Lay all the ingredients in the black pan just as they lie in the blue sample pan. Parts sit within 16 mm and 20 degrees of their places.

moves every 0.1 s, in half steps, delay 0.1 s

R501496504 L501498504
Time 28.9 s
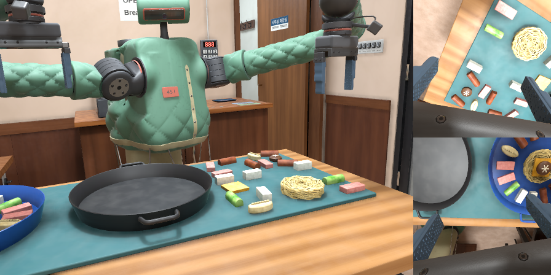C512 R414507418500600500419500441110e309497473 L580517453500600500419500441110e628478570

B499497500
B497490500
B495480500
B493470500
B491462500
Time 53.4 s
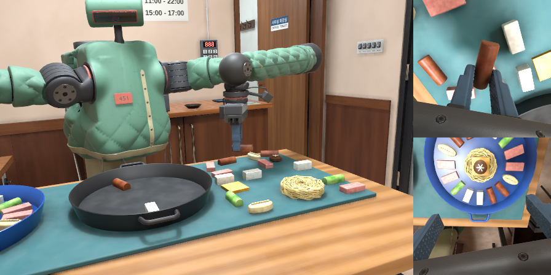C512 R371507401500600500419500442110e267498455 L517556470501600501474501403021e596495572

L389496464499506502500e452494395
L390498464501506502500
L391498466500506500500
L389498464498508501500
L391496466498506501500e433500400
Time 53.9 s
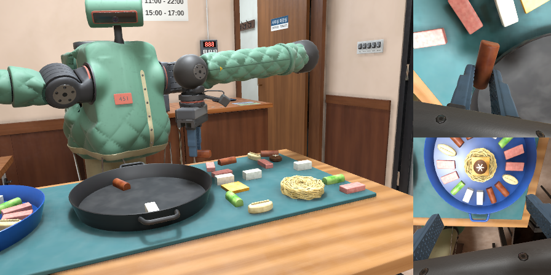C512 R371507401500600500419500442110e267498455 L488556460501600501469501405021e584493546

L389496464500506500500e429500401
L390496464500506500500e424500405
L387498465499506502500e421504410
L391498466499506502500
L391500466498506501500
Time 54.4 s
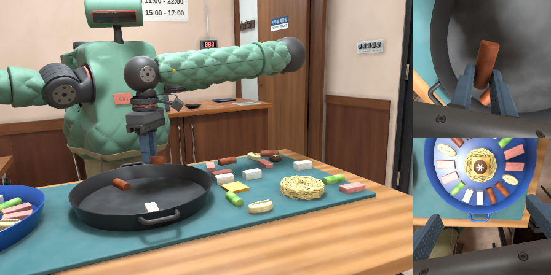C512 R371507401500600500419500442110e267498455 L459556450500600500464500407021e566492522

L391504466498506501500
L407510470498506501500
L425516477e431514446
L455518487500502500500
L478516496
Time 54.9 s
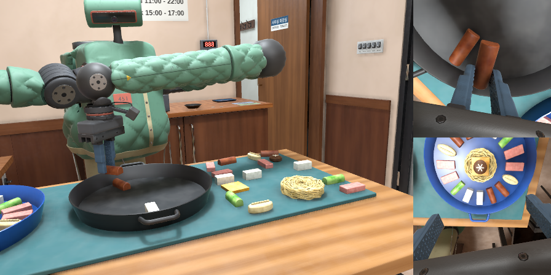C512 R371507401500600500419500442110e267498455 L435559442500600500460500408021e546494504

L496510501
L501502502
hold
hold
L499520502
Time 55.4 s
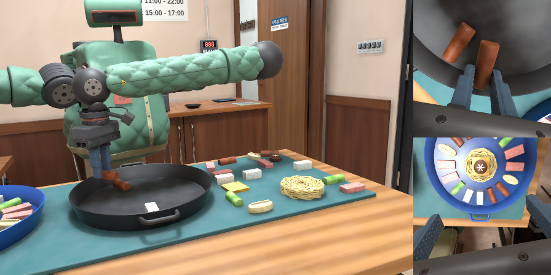C512 R371507401500600500419500442110e267497455 L434562441500600500459500409021e544495502

L499542502498502501500
L501546504
L503528503
L501516504
L499506502500500500506
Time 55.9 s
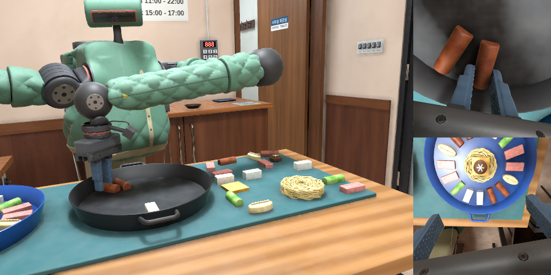C512 R371507401500600500419500442110e267497455 L434571441500600500459500409021e544500502

L499500502
hold
hold
L501498502
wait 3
L501472504
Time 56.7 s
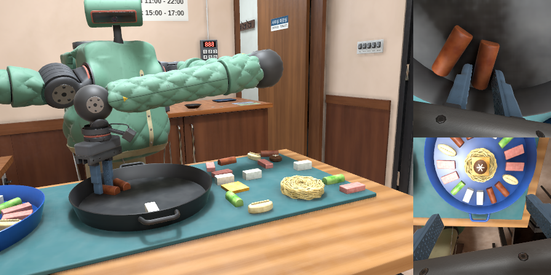C512 R371507401500600500419500442110e267497455 L434571441500600500459500409027e544501502

L501448504e493474498
L504436505
L511440509500498500507
L532452520500496500500
L557466532500494500500
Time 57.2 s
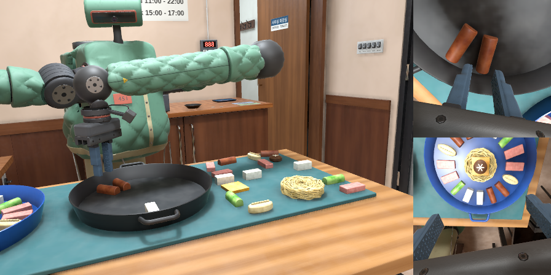C512 R371507401500600500419500442110e267497455 L435559442500600500459500409034e545494503

L579478547500494500500
L592490556500492500500e573500561
L597496560500492500500e577502570
L597498560500492500500e574502575
L597498558502492499500e571504578
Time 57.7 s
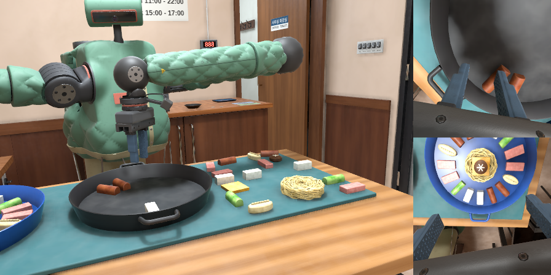C512 R371506401500600500419500442110e267497455 L457556455500600499465499406034e563492519

L601498559502490499500e568506583
L599498560502490499500e567510587
L600498562500492500500e565508594
L602498561500492500500e560506598
L597498560502492499500
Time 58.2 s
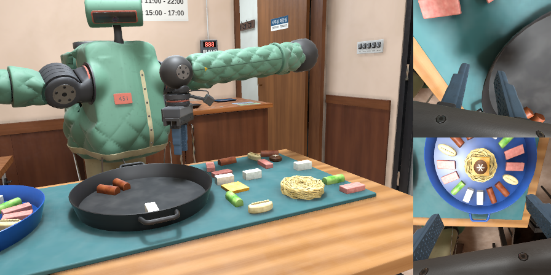C512 R371507401500600500419500442110e267498455 L483556470500600499473499404034e583492543

L597498558502490499500
L599498560500490500500
L597498560500492500500e539510605
L602496561500492500500e535504611
L597496558499492498500
